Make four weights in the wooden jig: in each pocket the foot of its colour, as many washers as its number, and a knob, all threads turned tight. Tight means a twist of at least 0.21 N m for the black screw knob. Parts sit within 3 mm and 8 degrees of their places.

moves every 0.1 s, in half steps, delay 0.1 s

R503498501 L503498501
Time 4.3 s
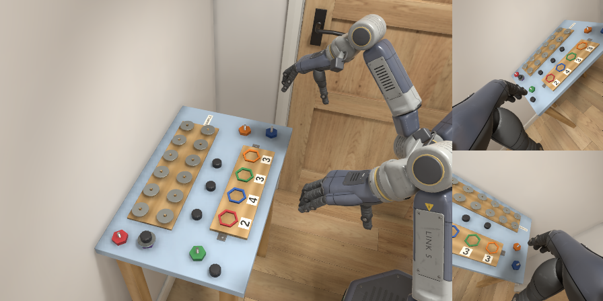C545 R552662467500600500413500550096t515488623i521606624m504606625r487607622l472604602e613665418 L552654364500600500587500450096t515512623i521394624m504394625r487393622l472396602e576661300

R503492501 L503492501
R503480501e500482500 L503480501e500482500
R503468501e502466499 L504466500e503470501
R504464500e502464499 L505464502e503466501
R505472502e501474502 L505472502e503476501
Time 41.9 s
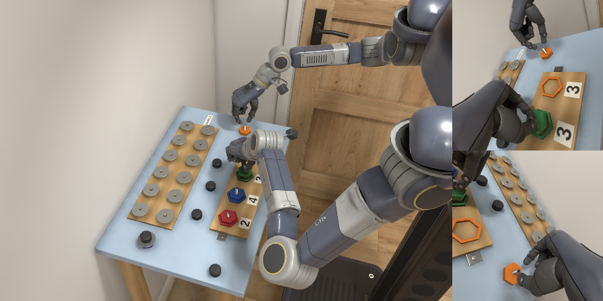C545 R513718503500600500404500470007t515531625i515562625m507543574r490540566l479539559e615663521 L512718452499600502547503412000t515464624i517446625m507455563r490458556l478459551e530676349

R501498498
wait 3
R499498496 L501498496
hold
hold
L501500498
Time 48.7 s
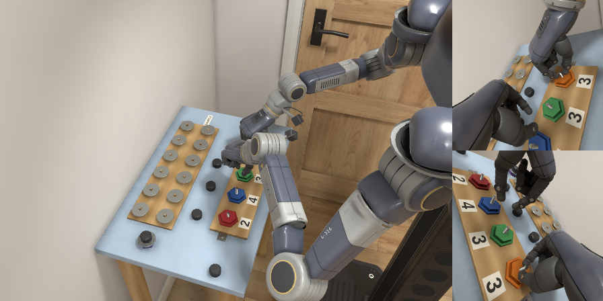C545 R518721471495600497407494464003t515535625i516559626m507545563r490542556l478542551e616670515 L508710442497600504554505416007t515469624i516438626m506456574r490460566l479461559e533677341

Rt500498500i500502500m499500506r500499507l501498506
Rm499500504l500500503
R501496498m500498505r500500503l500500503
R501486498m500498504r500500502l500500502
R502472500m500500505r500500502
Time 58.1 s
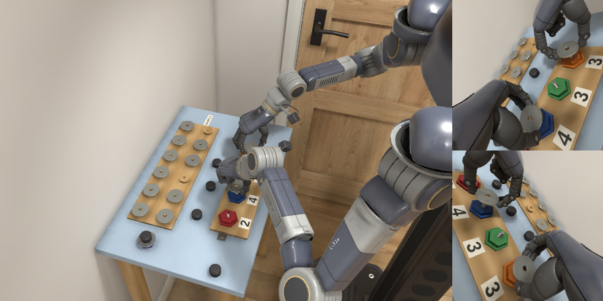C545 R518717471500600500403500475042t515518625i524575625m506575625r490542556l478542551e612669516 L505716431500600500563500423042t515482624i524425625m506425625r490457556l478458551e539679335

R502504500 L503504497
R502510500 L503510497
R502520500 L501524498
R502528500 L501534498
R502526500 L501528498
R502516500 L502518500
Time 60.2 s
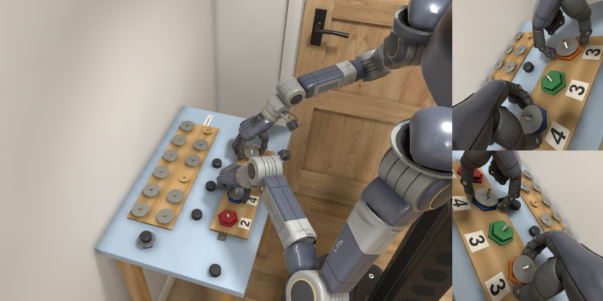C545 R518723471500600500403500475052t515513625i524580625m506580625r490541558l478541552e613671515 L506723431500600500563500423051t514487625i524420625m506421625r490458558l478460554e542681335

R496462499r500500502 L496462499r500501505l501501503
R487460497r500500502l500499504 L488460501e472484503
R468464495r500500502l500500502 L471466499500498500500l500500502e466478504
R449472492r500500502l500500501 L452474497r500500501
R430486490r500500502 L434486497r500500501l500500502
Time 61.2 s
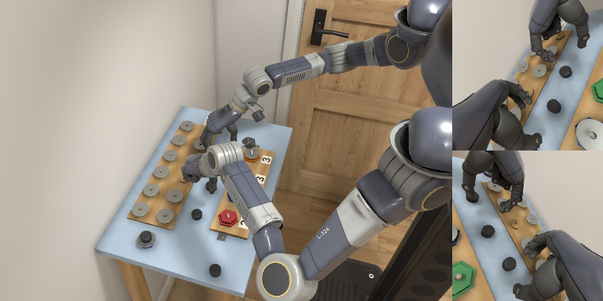C545 R491713468501600500403501475052t515514625i524580625m506580625r490541565l478539559e584664515 L480713431501600500564499423051t514487625i524420625m506420625r490460566l478461560e526670338

R424524491 L429524496
R439536494 L442534497
R460530497 L463528499
R479518499 L479516499500498500500
R494508499 L494506499
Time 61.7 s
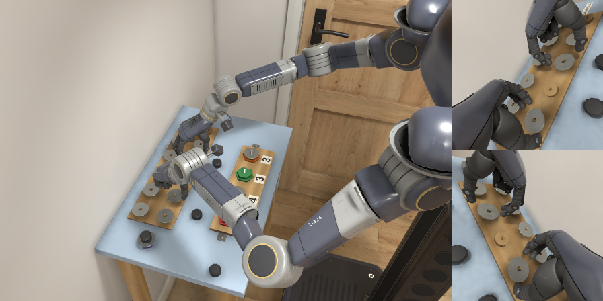C545 R472719466501600499403501475052t515514625i524580625m506580625r490541565l478539559e568661506 L462719430500600500565500424051t514487625i524420625m506420625r490460566l478461560e521666344

hold
L502498500500500502500
L502498500
R502502500 L502502500
R504514499 L501514498
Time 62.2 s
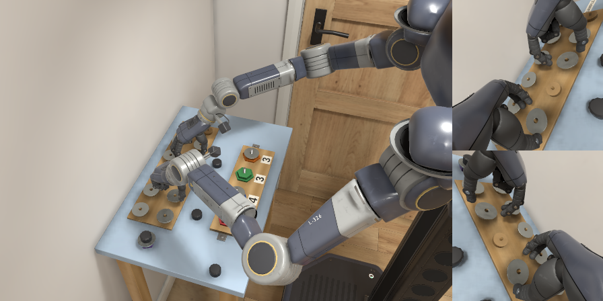C545 R471720466500600500403500475052t515514625i524580625m506580625r490541565l478539559e567661505 L461720430500600500565500424051t514487625i524420625m506420625r490460566l478461560e521666345

R504524499 L501524498
R504522499 L502522500
R503516497 L502516500
hold
hold
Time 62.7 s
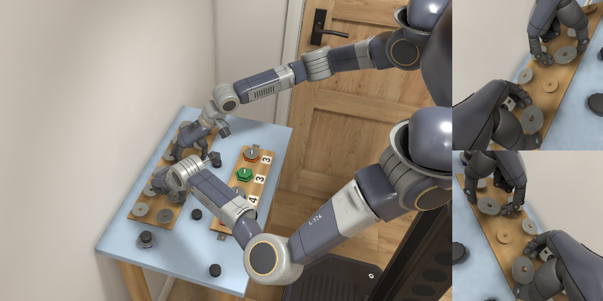C545 R471726465500600500403500475052t515514625i524580625m506580625r490541565l478539559e568663504 L460725430500600500565500424051t514487625i524420625m506420625r490460566l478461560e522667346

L502498500
R502500501
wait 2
Rt500505500i500495500m500495500 Lt501495500i500505500m500505500
hold
Ri500495500 Lt500495500i500505500m500505500
Rt500505500i500495500m500495500 L502500500t500499500i500504500m500504500
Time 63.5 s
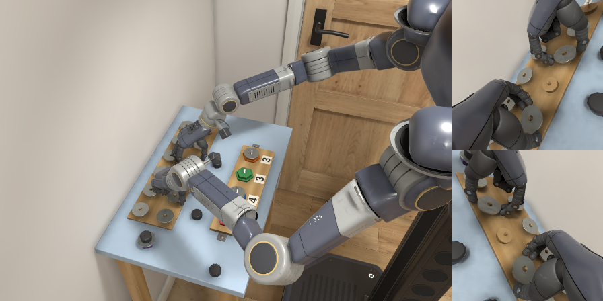C545 R471726466500600500403500475047t515515625i524577626m506577625r490541565l478539559e568663504 L460726430500600500565500424045t515484625i524424625m506423625r490460566l478461560e522667346

R502500500i500499500 Lt500496500i500502500m500501500r500500499l500500499
Rt500504499i499498500m500499500 Lt501491498i499503499m500503499r500500497l501500497
Rt501509498i499497499m500498499r500500498l501500498 Lt501490498m500502499
Rt501510498i499496499r500500497 Lt501489498i499505499m500504499r500500497l501499497
R502492500t501510499i499494499m500496499l501500497 L502492500t500491499m500505499r500500497l501499497
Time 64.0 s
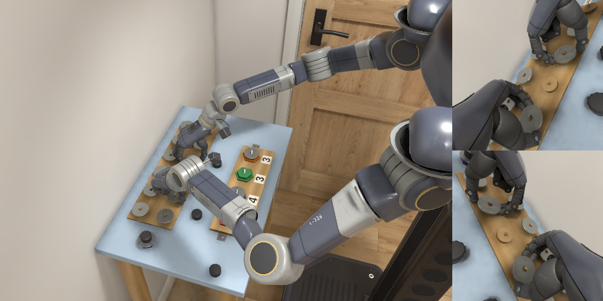C545 R471726466500600500403500475043t515517625i524575626m506574625r490541565l479539559e568663504 L460726430500600500565500424042t515482624i524425625m506425625r490460564l479461558e522667346

R502478500t500509499r500500497 L502478500
R506464499m500495499r500500497l501500498e497486513 L506464499r500500497l500500498e489486490
R513458495l500500498e500484516 L513458495r500500497l500500498
R528456489r500500497l500500498 L528456487
R547454483 L546454479r500499497l500499498
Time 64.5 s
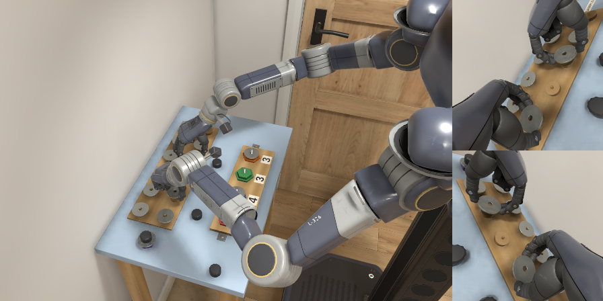C545 R472720465500600500403500475042t515518624i524574625m506574625r490540561l479539555e568661507 L461720430500600500565500424042t515482624i524425625m506425625r490460560l479460554e521666344

R570464473r500501497l500501498 L566464466
R589482467e551520517 L584482457
R600496464e559526513 L596496453e561532446
R602500463r500501498l500501498e561530506 L600500452r499499499l500499499e570534448
R593506466e558532501 L592508456e572532456
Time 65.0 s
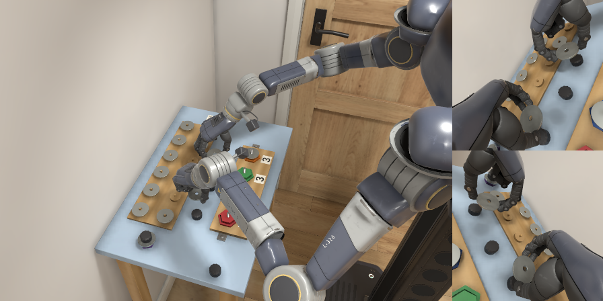C545 R492712458500600500403499475042t515518624i524574625m506574625r490541557l479540553e581665512 L480712420499600500565501424042t515482624i524425625m506425625r490459557l479459552e532671330

R579514471e550528494 L578520463
R558518478i500495499r499501499l500501499e537522493 L557526472r500498499
R536518487e523514494 L535522483
R519512493e512506497 L519514491
R507504496
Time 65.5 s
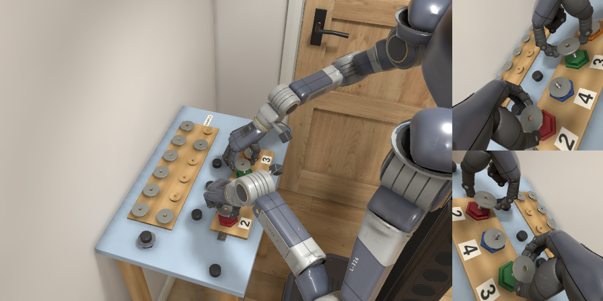C545 R511716451500600500403500475042t515518624i524574625m506574625r490542555l478542551e594672511 L498717411499600500565501424042t515482624i524425625m506425625r490457556l478458551e549678322

L504500499
R502500500
hold
hold
R502502501 L502504500
R504508501 L501510498
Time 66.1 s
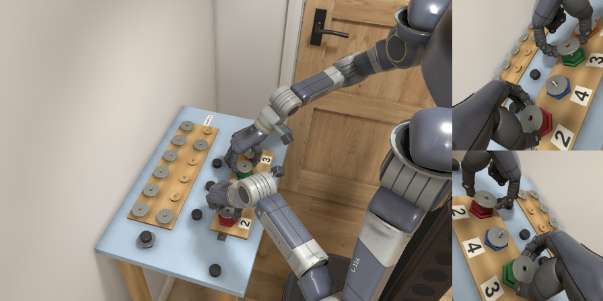C545 R512717451500600500403500475042t515518624i524574625m506574625r490543555l478542551e595673511 L499717411500600500565500424042t515482624i524425625m506425625r490457556l478458551e550679322

R504520499 L501518498
R502530500 L502524500
R502526500 L502520500
R502516500 L502512500
L502506500
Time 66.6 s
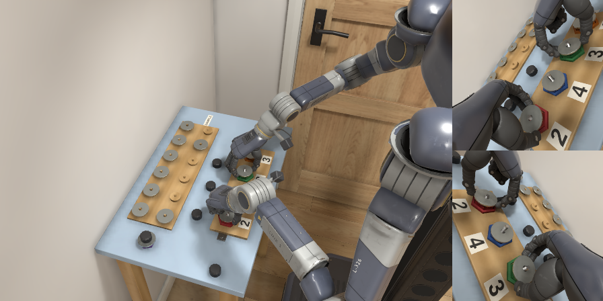C545 R512722451500600500403500475042t515518624i524574625m506574625r490543555l478542551e597674509 L499722411500600500565500424042t515482624i524425625m506425625r490457556l478458551e552680322

hold
L502498500
hold
R502500500
hold
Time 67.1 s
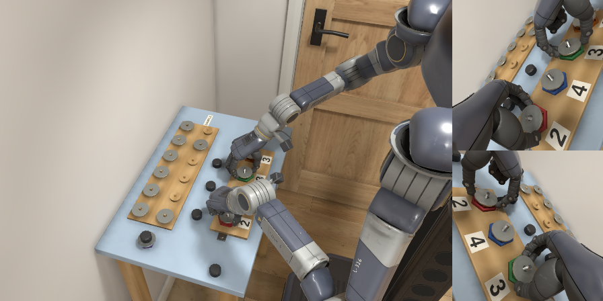C545 R512723451500600500403500475042t515518624i524574625m506574625r490543555l478542551e597675509 L499723411500600500565500424042t515482624i524425625m506425625r490457556l478458551e552680322

Rt500505500i500497500m500498500 Lt501495500i500502500m500502500
Rt501500500i500499500m500499500 Lt500499500i500501500m500501500
Rt500499500i500502500m500502500 Lt500502500i500498500m500498500
Rt500497500i500503500m500503500 Lt500503500i500497500m500497500
Rt500497500i500504500m500504500 Lt500503500i500496500m500496500
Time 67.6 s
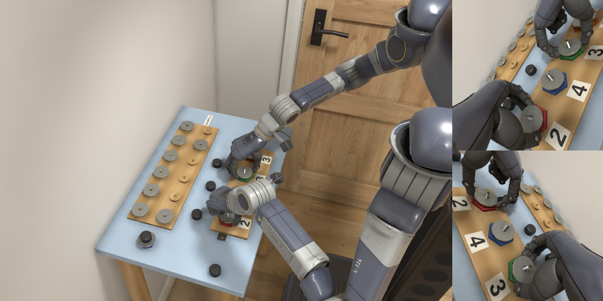C545 R512723451500600500403500475044t515516625i525575625m506574625r490543555l478542551e597675509 L499723411500600500565500424044t515484624i524424625m506425625r490457556l478458551e552680322

Rt500497500i500503500m500503500
Rt500499500i500503500m500503500r500499502l500499501 Lm500498500r500500503l500501501
Ri499502500r500498506l501498505 Lr500502506l501502505
R502492500r500499505l500498504 L502492500m500499500r500504505l500501504
R502478500r500499507l501498506 L502480500r500502505l500501503
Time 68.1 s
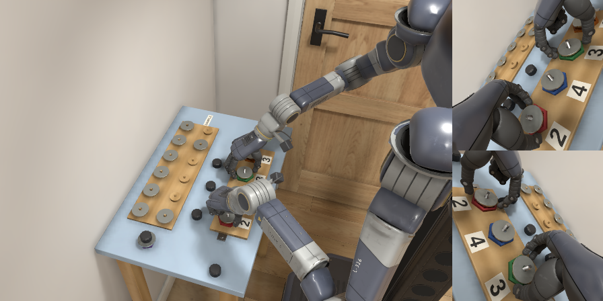C545 R512723451500600500403500475051t515513625i524580625m506579625r490541557l478541552e597675509 L499723411500600500565500424051t515486624i524421625m506421625r490457558l478459552e552680322

R500466502l500500503 L498468500r500499503l501502503
R496460507r500499505l500501503 L494460501i500499500r500499503l501502503
R483462514r500500502l501500502 L480460501r500500502
R470470528r500500502l501499502 L461468501
R455480544e472468519 L441482502r500501501l500499501
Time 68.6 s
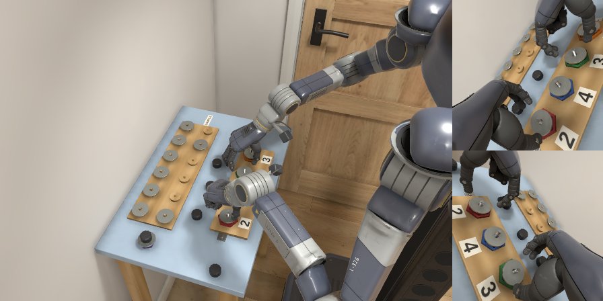C545 R510715453500600500403500475052t515513625i524580625m506580625r490540565l478540558e594672511 L497715411500600500565500424052t515487624i524420625m506420625r490459564l479462558e548678322

R441490555e468466520 L424492502r500501501
R432498561e466470514 L417498503l500499501
R432500561e465472508 L415498504r500500501
R433500563e464472504 L414500502
R435504563e461476501 L416506501
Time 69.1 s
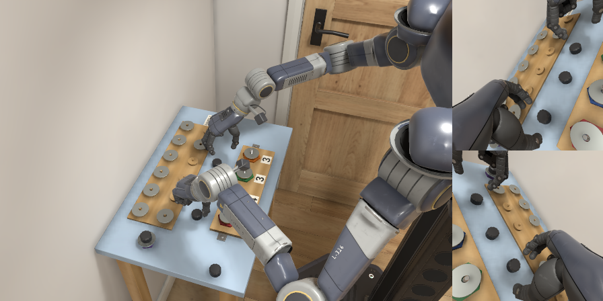C545 R493713468501600500403501475052t515513625i524580625m506580625r490540566l479539559e586664516 L476713412500600500565499424052t515487624i524420625m506420625r490460566l479461559e534670326

R440516557e464482494 L422518502
R448532549 L434532501
R463534535 L451534501
R478524522 L471524499
R490512511 L487510499
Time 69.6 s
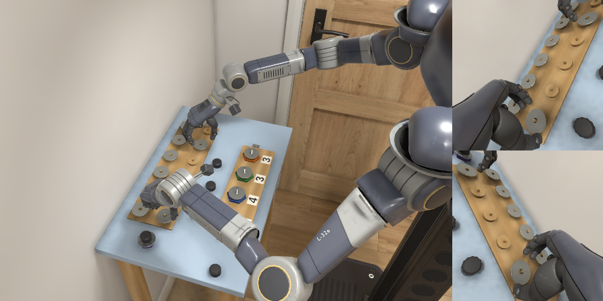C545 R478719482501600499403500474052t515513625i524580625m506580625r490540566l479539559e577660514 L456719412501600500565499424052t515487624i524420625m506420625r490460566l479461559e524665334

hold
hold
hold
hold
hold
hold
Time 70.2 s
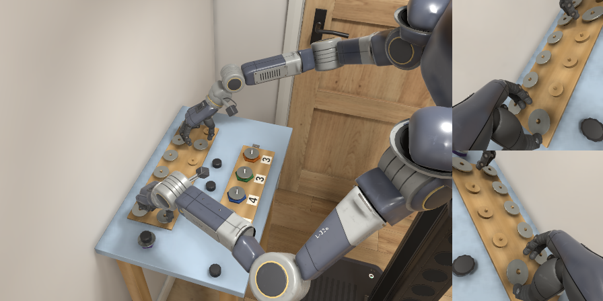C545 R476721483500600500403500475052t515513625i524580625m506580625r490540566l479539559e576660513 L454720412500600500565500424052t515487624i524420625m506420625r490460566l479461559e524665335

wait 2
R504506499 L508500500
R504512499 L512502499
R506516499 L508514498
R503514497 L504524499
R502514500 L504524501
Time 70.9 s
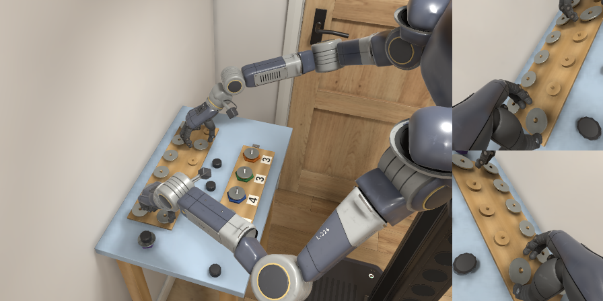C545 R477723483500600500403500475052t515513625i524580625m506580625r490540566l479539559e576661512 L455722412500600500565500424052t515487624i524420625m506420625r490460566l479461559e525666335

R502512500 L502516500
hold
L502500500
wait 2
R502500500t500505500i500495500m500495500 Lt500495500i500505500m500505500
hold
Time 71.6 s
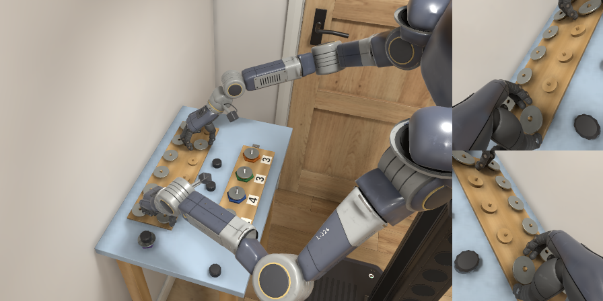C545 R477726483500600500403500475052t515513625i524580625m506580625r490540566l479539559e576662511 L455726412500600500565500424052t515487624i524420625m506420625r490460566l479461559e525668336

Rt500505500i500495500m500495500 Lt500495500i500505500m500505500
Rt500505500i500495500m500496500 Lt500495500i500505500m500505500
Rt500503500i500499500m500499500 Lt501498500i500501500m500501500
Rt501507499i500497500m500497499r500500498l500500499 Lt501494499i499502500m500502499r500500498l500500499
Rt501510498i500497499m500497499r500500497l501500497 Lt501491499i499503500m500503499r500500497l501500497
Li499503499
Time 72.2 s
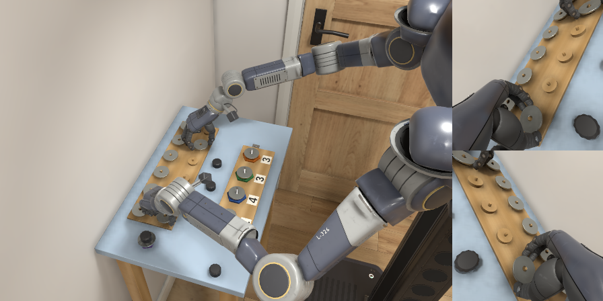C545 R477726483500600500403500475044t515516625i524575626m506575625r490540566l479539559e576662511 L455726412500600500565500424043t515483625i524425626m506425625r490460566l478461559e525668336

R502492500t500510499i499494499m500495499r500500497 L501492498t500491499i500505499m500505499r500500497
R504480499t500509499r500500497l501500497 L501478498r500500497l501499498e492488494
R506466499 L506464499l501499498e491486490
R514458497r500500497 L515458501r500500497l500500498e495490489
R529454491r500501497l500500498e515486521 L531456499l500500498e504496483
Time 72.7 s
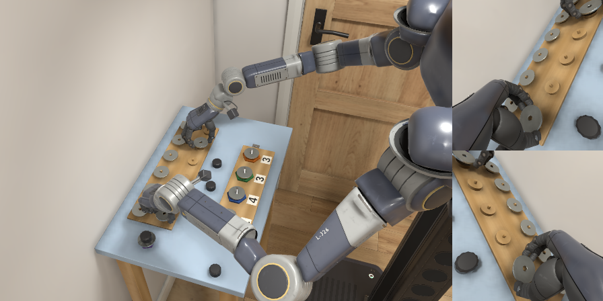C545 R477722483500600500403500475042t515517624i524575625m506574625r490540561l479539555e577661513 L455722412500600500565500424042t515482625i524425625m506425625r490460561l479460555e525666335

R548454485e530490524 L553454498r500499497l500500498e514502474
R571464479e550504521 L577464496e529512468
R592482472r500501498l500501499e567518515 L598482495r500499498l500499498e544526469
R602494470e576526509 L608496497e555534473
R604500469e581526501 L610500496r499499498e560536477
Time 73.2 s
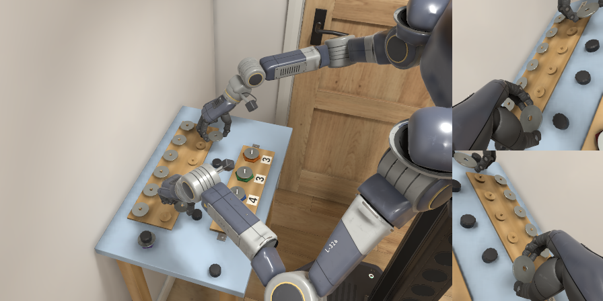C545 R492713479500600500403500475042t515517624i523575625m506574625r490541558l479539553e589662518 L472712412499600500565500424042t515482625i524425625m506425625r490459558l479460552e532669327

R596506471r500501498l500501499e575524497 L602508496e560534484
R582514474e566520491 L586520498l500499499e557530491
R559518482 L564524499
R537518489r499501499l500501499 L541520499
R519512493 L522514499
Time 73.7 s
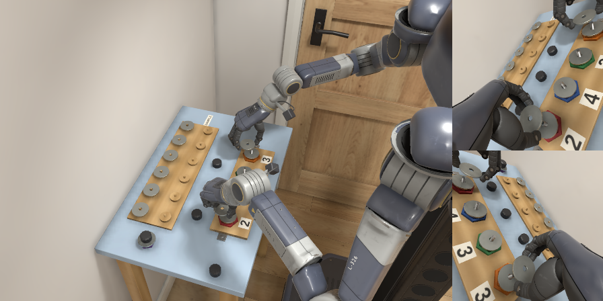C545 R516715472499600500403499475042t515517624i523575625m506574625r490542556l478541551e609668517 L497716411499600500565501424042t515482625i524425625m506425625r490458556l478458551e548678322

R509506496
hold
hold
hold
R502502500 L501504498
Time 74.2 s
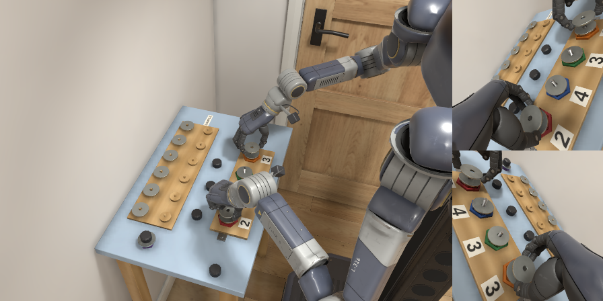C545 R518717471500600500403500475042t515517624i523575625m506574625r490543556l478542551e612669516 L499718411500600500565500424042t515482625i524425625m506425625r490458556l478458551e551679322

R502508500 L501510498
R502518500 L501516498
R502524500 L502518500
R502520500 L502516500
R501512498 L502510500
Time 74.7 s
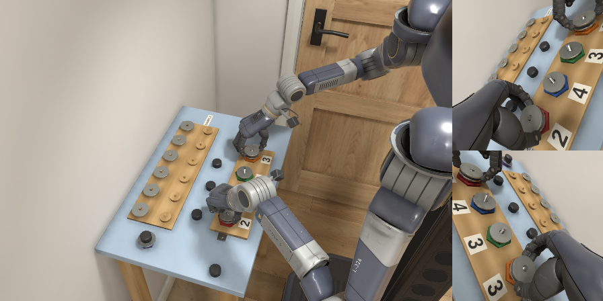C545 R518721471500600500403500475042t515517624i523575625m506574625r490543556l478542551e612670515 L499721411500600500565500424042t515482625i524425625m506425625r490458556l478458551e552680322

R502506500
hold
hold
Rt500507499i500496499m500497499 L502502500t501493499i499504500m500504500r500499500
Rt500502500i500499500m500499500 Lt500498500i500501500m500501500
Rt500499500i500501500m500501500 Lt500501500i500499500m500499500r500501500
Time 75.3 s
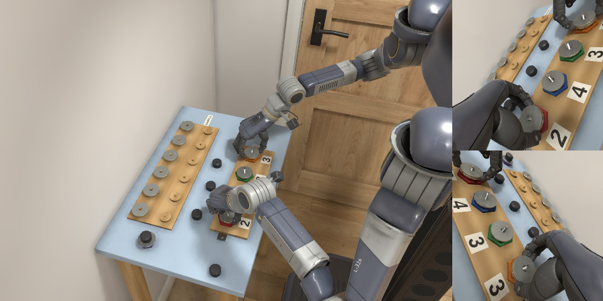C545 R518722471500600500403500475042t515517624i524575625m506574625r490543556l478542551e613671515 L499722411500600500565500424042t515482625i524425625m506425625r490458556l478458551e552680322

Rt500498500i500502500m500502500 Lt500502500i500498500m500498500r500501500
Rt500497500i500504500m500504500 Lt500503500i500496500m500497500
Rt500497500i500504500m500504500 Lt500504500i500496500m500496500
Lt500503500l500500501
Rm500502500r500497503l500499501 Lr500501504l500501501
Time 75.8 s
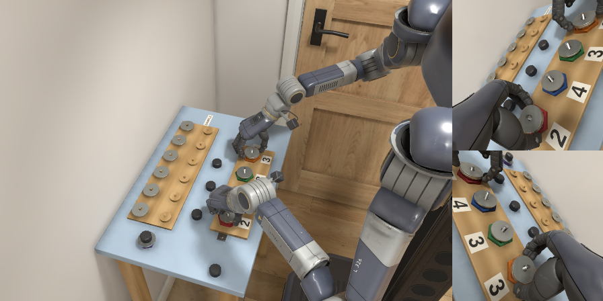C545 R518722471500600500403500475050t515514625i524579625m506579625r490543556l478542551e613671515 L499723411500600500565500424050t515486625i524421625m506421626r490459556l478458551e553680322

Rr500498506l501498505 L501496498r500501503l501502505
R501486498r500499505l501497505 L502484500r500501507l501503505
R500472500r500500507l501499506 L500472500t500499500l501501506
R495462503500504500500t500501500 L496462499500496500500r500500503
R487460507500508500500r500500504l500500503 L485460499500494500500r500500502l500500503
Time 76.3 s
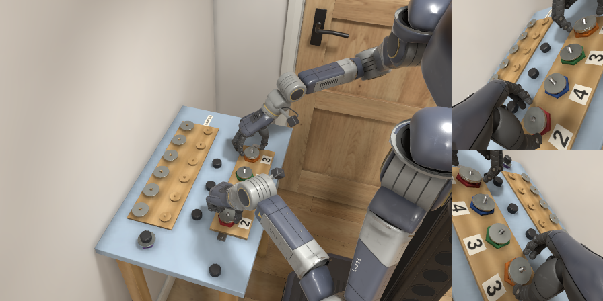C545 R518718471500600500403500475052t515513625i524580625m506580625r490540563l479539557e612670515 L499718411500600500565500424052t515487625i524420625m506420625r490460563l479461557e552679322

R472470519502512500500 L464468504500492500500r500500502
R452480532502514500500l500500501 L444482507500488500500
R433492545500514500500l501500501e447486509 L422492508500486500500r500500502e445480521
R418498554500516500500e438480508 L406496510500486500500e436472523
R413498558500516502500e433478505 L400498511500488502500e437470529
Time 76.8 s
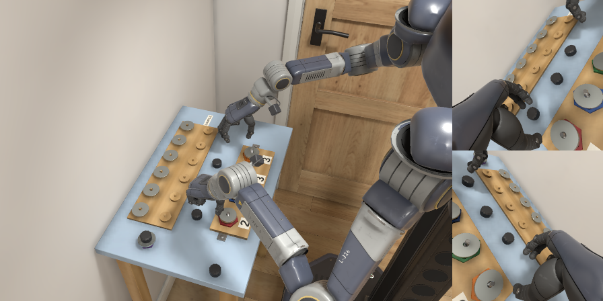C545 R505713480501600500401501487051t515514625i524580625m506580625r490540566l479539559e603668517 L484713413501600500573499432051t515486625i524420625m506420625r490460566l478461559e541676326

R414498555500514502500e434478501 L400498511500488502500e442470534
R415498557500516502500e433476495 L401498509500488502500e443466538
R415498557500516502500e430474492 L401498509500486502500e446464542
R415500557500516502500e427472488 L399502509500486502500e448464549
R417504557500516502500 L402506511500488502500e453464554
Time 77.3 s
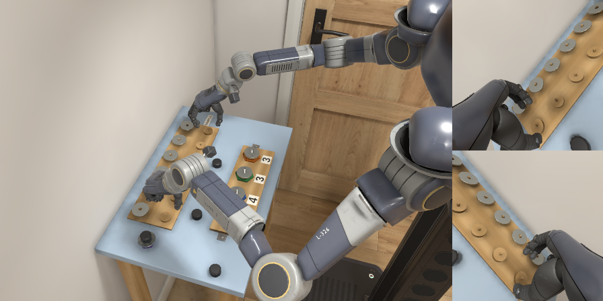C545 R480713496501600500400501502051t515514625i524580625m506580625r490541566l479539559e584661517 L456713416501600500581499441051t515486625i524420625m506420625r490460566l478461559e525667336

R428522550500514502500 L414522508500488502500
R442540541502514501500 L432538506500488502500
R463536527502514501500 L455536502500488502500
R481520515502510501500 L475522498500492502500
R496508507 L491508496
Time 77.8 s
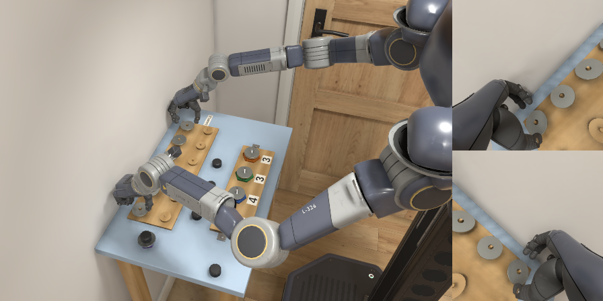C545 R463720507501600500401501515051t515514625i524580625m506580625r490541566l479539559e568657510 L436720419501600500587499450051t515486625i524420625m506420625r490460566l478461559e516660351

L501502498500498502500
R504500499 L503500497
hold
hold
hold
R503498497500492500500 L506498499500512500500
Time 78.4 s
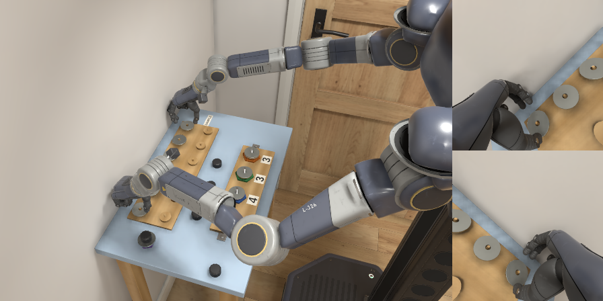C545 R463721507500600500401500516051t515514625i524580625m506580625r490541566l479539559e567657509 L435720418500600500587500451051t515486625i524420625m506420625r490460566l478461559e516660352

R505498497500486500500 L508498498500524500500
R507498496500482500500 L507498496500528500500
R507502496500482500500 L507500496500526502500
R504514499 L505512497500516500500
R502524500 L506526499
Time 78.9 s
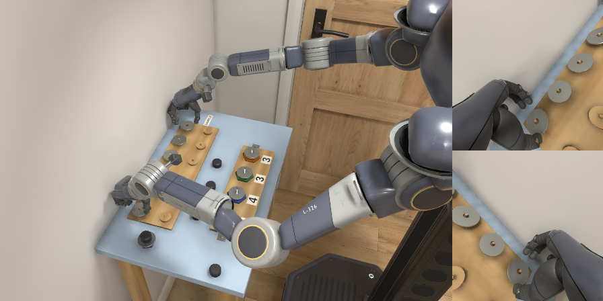C545 R464721507500600500400500503051t515514625i524580625m506580625r490541566l479539559e567657509 L436721418500600500576500435051t515486625i524420625m506420625r490460566l478461559e516661351

R501522498 L504524501500500500500
R503514497 L502514500
L503506497
hold
R502500500
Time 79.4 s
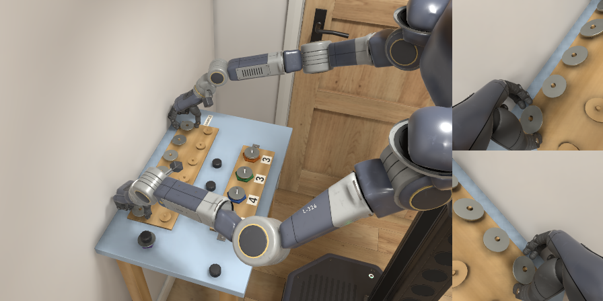C545 R464726507500600500400500503051t515514625i524580625m506580625r490541566l479539559e567659507 L437726418500600500575500434051t514486625i524420625m506420625r490460566l478461559e517662353

Lt501501500
hold
Rt500504500i500496500m500496500 Lt501496500i499504500m500504500
Rt500505500i500495500m500495500 L502498500t500495500i499505500m500505500
R504498499i500495500m500495500 Lm500505500
Rt500505500i500501500m500495500 Lt500495500i500505500m500500499
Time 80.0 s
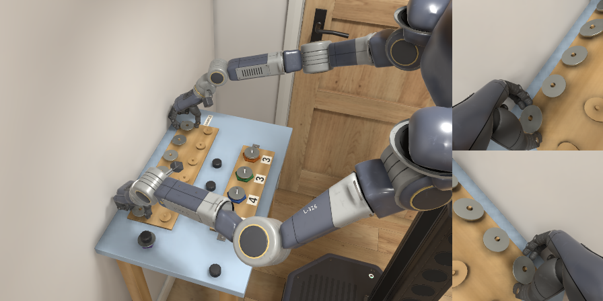C545 R464726507500600500400500503048t515515625i524578625m506577625r490541566l479539559e566659507 L437726418500600500575500434047t515484625i524423625m506422626r490460566l478461559e517662353

Rt500502500i500499500m500499500 Lt500497499i500501499m500502499
Rt500506499i500498500m500497499r500500498l500500499 Lt501492499i500503500m500504499r500500498l501499498
Rt500508499i499496500r500500497l500500497 L502496500t501491498i500504499m500504499r500500497
R501486498m500496499l501500497 L502484500m500504500l501499497
R503472497500498500500t500509499i499495499m500494499r500500497 L504470501i499506499m500504499r500500497e492488492
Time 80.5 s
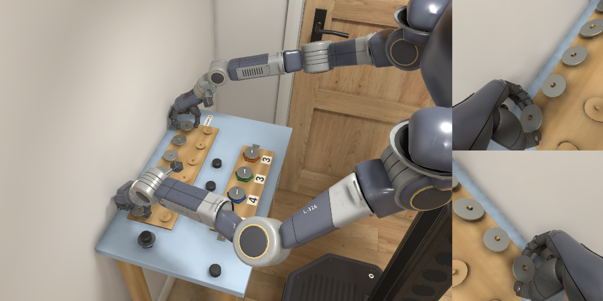C545 R464726507500600500400500503043t515518625i524576626m506575625r490541564l479539558e567659507 L437726418500600500575500434043t515482624i524424625m506424625r490460565l479460558e517662353

R507460496i500495499r500500497l501501498e504484516 L508460500r500500497l500500498
R515454492500496500500l500500498e511484520 L519456502500502500500l500500498
R529452483500492500500r500500497l500500498e524490525 L536454504500504500500r500500497l500500498
R544458471500492500500l500500498 L556458509500506500500
R561472461500492500500 L575474513500506500500r500499497l500499498
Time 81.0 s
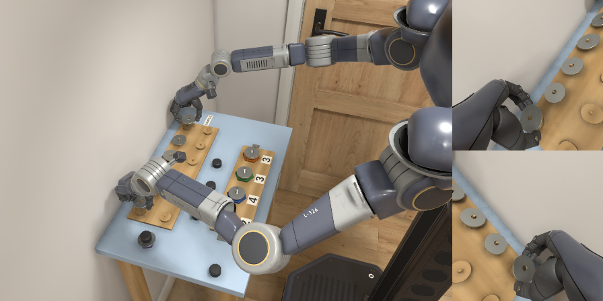C545 R467716505500600500400500499042t515518625i524575625m506574625r490540560l479539555e571656512 L441716419500600500574500433042t515482624i523425625m506425625r490460561l479460555e516660347

R571490452498490500500r500501497l500501498 L590490516500506500500
R574498449498490500500 L594498517
R575500451500492498500e554522510 L594500517500506498500r500499498l500499498e528524481
R575500451500492498500r500501499l500501499e551518506 L595500519500506498500e527522483
R574500449500490500500e552520502 L595500519500506500500e530526489
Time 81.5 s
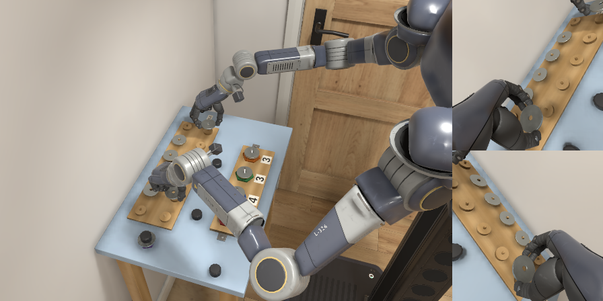C545 R485713493500600500400500491042t515518625i524575625m506574625r490541557l478540552e587663517 L464712423500600500571500429042t515482624i523425625m506425625r490459558l478459552e525668338

R574500449500490500500e553520498 L594500517500506500500t500491499r499499499e533528492
R575498451500490498500r500501499l500501499e550520496 L594498517500506498500e532526495
R575498451500490498500e550520492 L594498517e531526499
R573502452500492498500e549518490 L592500517500504500500e531526501
R564510458500492498500e545514489 L581506514500506500500
